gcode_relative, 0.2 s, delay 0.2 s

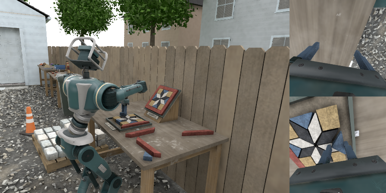R 441 72 82, 0 -1 -100, 26 97 -1, 39. L 377 323 102, 0 -1 -100, -95 30 0, 110. Base. Camera -683 -1189 623, 72 65 -23, 68 -74 3

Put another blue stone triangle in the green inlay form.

T1 G91 G1 X0.1 Y0.0 Z-10.9 A-2.5 B0.6 C0.0 S29.3
